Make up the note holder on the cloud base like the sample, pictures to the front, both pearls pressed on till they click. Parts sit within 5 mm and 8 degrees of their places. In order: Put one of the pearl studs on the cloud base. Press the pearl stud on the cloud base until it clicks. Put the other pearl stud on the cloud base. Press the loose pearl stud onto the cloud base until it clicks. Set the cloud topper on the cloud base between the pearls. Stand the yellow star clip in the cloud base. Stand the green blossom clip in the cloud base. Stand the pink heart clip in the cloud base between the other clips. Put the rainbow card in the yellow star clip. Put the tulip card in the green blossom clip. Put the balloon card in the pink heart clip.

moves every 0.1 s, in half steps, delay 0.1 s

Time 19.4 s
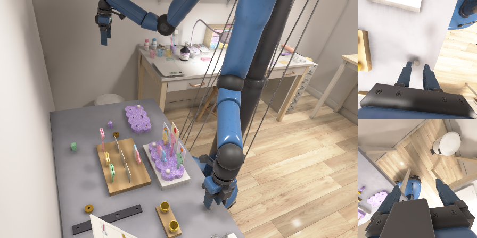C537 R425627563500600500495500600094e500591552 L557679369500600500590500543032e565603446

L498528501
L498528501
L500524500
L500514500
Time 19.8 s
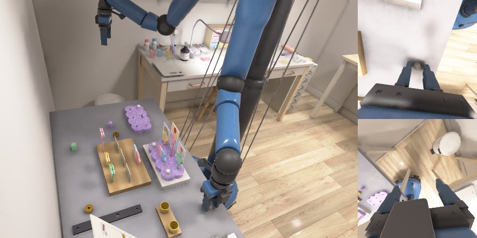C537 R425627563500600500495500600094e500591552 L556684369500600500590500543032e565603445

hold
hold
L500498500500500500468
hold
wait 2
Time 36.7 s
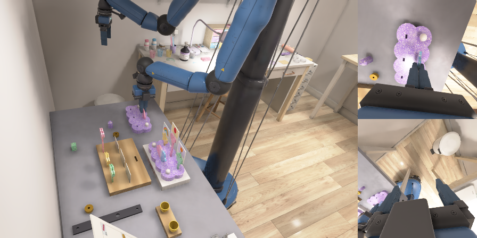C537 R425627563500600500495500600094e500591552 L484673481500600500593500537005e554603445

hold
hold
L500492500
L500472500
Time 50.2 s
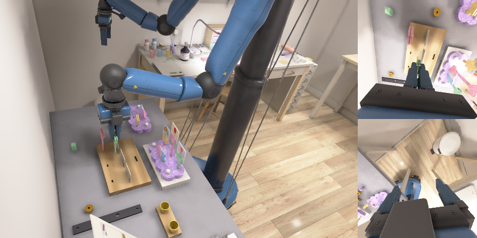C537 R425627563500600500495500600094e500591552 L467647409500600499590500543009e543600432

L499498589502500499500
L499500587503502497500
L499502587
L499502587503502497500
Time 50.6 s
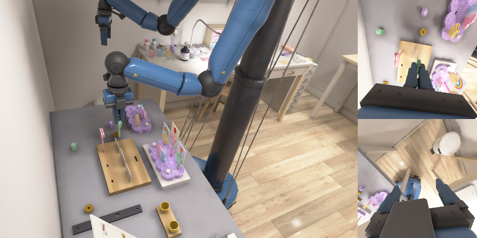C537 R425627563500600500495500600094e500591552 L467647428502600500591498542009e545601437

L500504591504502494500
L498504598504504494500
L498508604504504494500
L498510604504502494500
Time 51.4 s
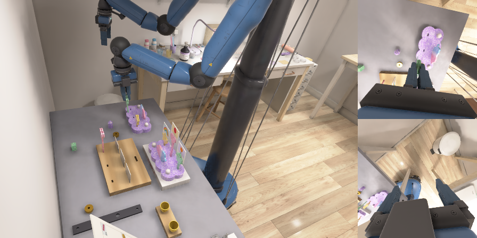C537 R425627563500600500495500600094e500591552 L467651473511599504592489538009e538599447

L499526587
L499532568504500499500
L499532545
L499526522
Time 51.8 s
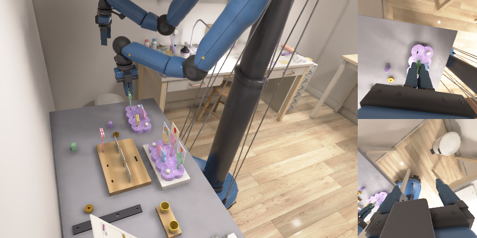C537 R424627563500600500495500600094e500591552 L467658491513599505592486537009e532596454

L500514506
L500506500
hold
hold
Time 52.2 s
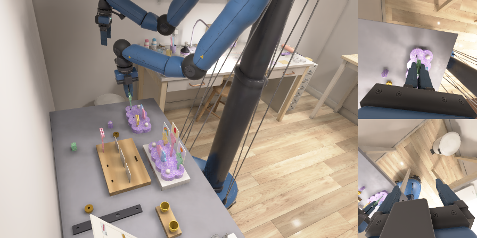C537 R425627563500600500495500600094e500591552 L467660492513599505592486537009e531596455

hold
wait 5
L503502501500502500500
L501506502
L500510500498504501500
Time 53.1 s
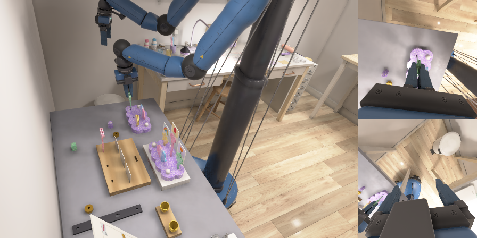C537 R425627563500600500495500600094e500591552 L467661492513599505592486536009e531596455

L500508500
L500506500500500500500
L497502499
L495502498
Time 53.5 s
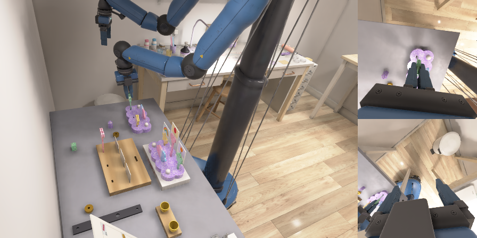C537 R425627563500600500495500600094e500591552 L467662492513599504593486535009e531595455

L495502498
L495502498
L497504499
L500506500
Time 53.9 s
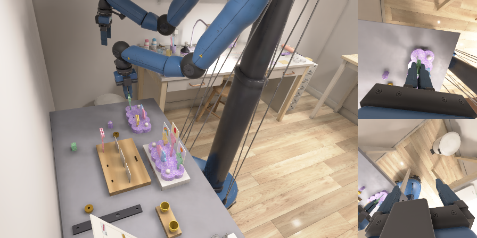C537 R425627563500600500495500600094e500591552 L466662492513599505593486535009e530595455

L503504501498500505500
L507506502497500510500
L508508504496500512500
L507508502497500510500
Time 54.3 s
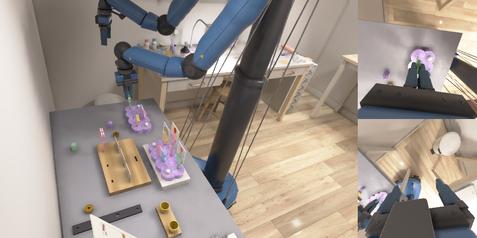C537 R425627563500600500495500600094e500591552 L466663492510599503593490536009e532596455

L507508502496500508500
L507508502496500508500
L505508502498500505500
L505508502499500504500
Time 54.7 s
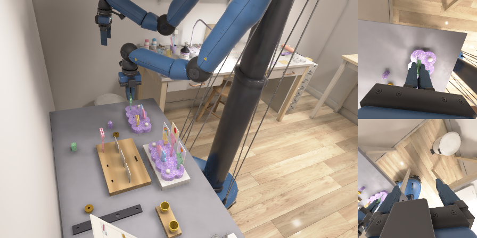C537 R424627563500600500495500600094e500591552 L468665493502600500593498536009e536598455

hold
hold
L502502499500500500500
hold
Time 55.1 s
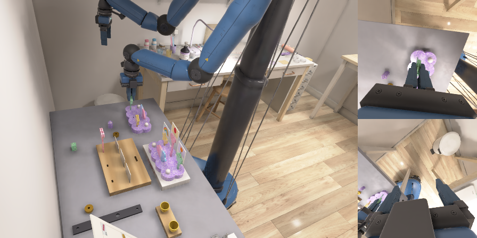C537 R425627563500600500495500600094e500591552 L468666493500600500593500536009e538598454

L500500500
hold
hold
hold
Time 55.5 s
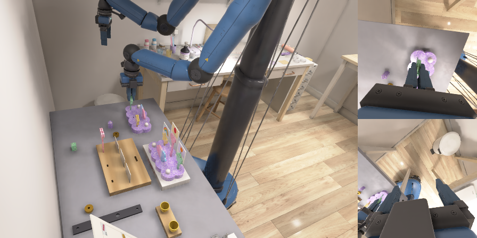C537 R425627563500600500495500600094e500591552 L468666493500600500593500536009e538598454

hold
L500500500500500500519
hold
hold
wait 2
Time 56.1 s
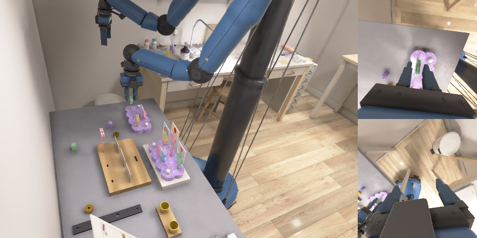C537 R425627563500600500495500600094e500591552 L468666493500600500593500536028e538598454

hold
L500488500
L502468499
L500448489
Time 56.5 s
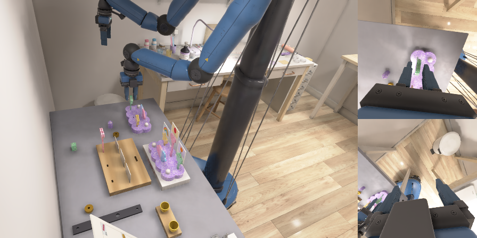C537 R425627563500600500495500600094e500591552 L468664493500600500593500536028e538598454

L496434470
L491436444
L485450421
L481466405499498498500
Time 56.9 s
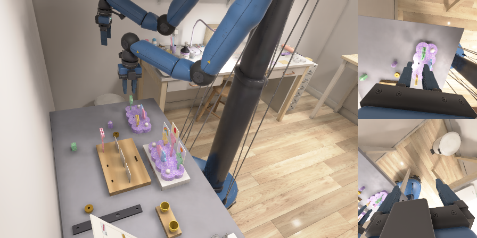C537 R425627563500600500495500600094e500591552 L467651484500600500593500536028e539599452

L482474400499496498500
L481480398500496500500
L479484399498496501500
L479488399497496499500
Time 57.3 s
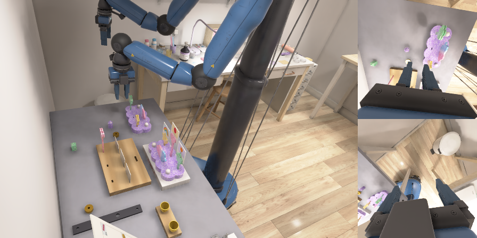C537 R424627563500600500495500600094e500591552 L462645462500600501592500538028e540600445

L479490399498496501500
L479496399
L479502397500496500500
L479512399
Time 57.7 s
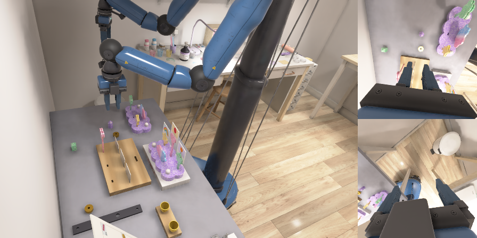C537 R425627563500600500495500600094e500591552 L458644439500600500591500541028e537599440

L479522404498496501500
L483532421
L488542449
L496548476
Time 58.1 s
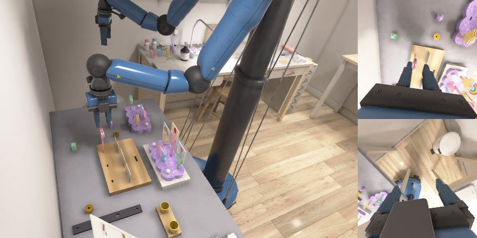C537 R424627563500600500495500600094e500591552 L454650420500600500590500543028e532597434

L499544492
L500532500
L501514502
hold
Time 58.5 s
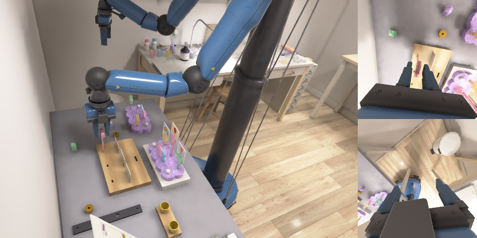C537 R425627563500600500495500600094e500591552 L453658418500600500590500543028e532597433

hold
hold
hold
L500498500500500500472
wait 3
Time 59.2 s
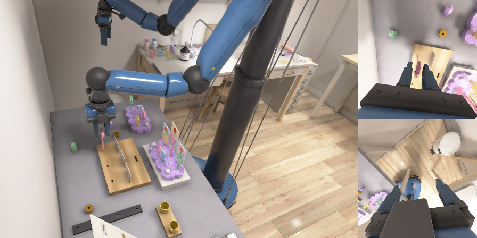C537 R425627563500600500495500600094e500591552 L453658418500600500590500543020e532597433

hold
hold
L500492500
L500476500
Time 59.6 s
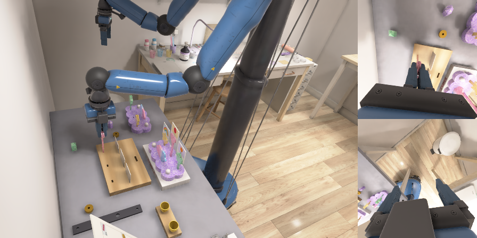C537 R425627563500600500495500600094e500591552 L453658418500600500590500543009e532597433

L503462508
L505454520
L509456539501500497500
L514466557502502495500
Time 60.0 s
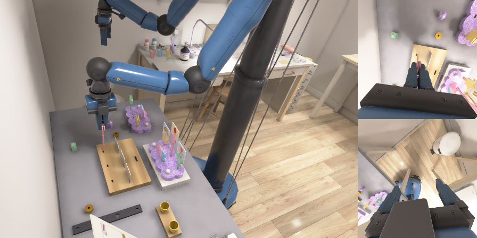C537 R424627563500600500495500600094e500591552 L454649421500600500590500543009e533597434

L518478570502504495500
L521486577502504493500
L523492585504504492500
L524494593506504492500
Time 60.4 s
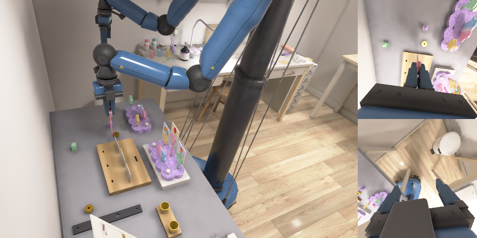C537 R425627563500600500495500600094e500591552 L458645437504600501591496540009e534598438

L527498596505506490500
L530502598505506490500
L531510595504504492500
L534516590502502495500
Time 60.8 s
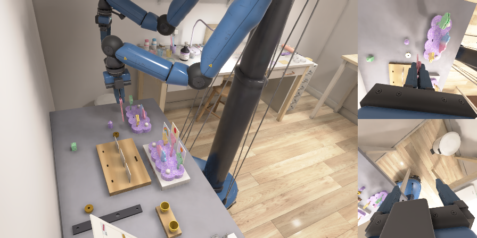C537 R425627563500600500495500600094e500591552 L464645459511599504592488536009e535598443

L532522578503502497500
L528526562
L519526542
L512520521
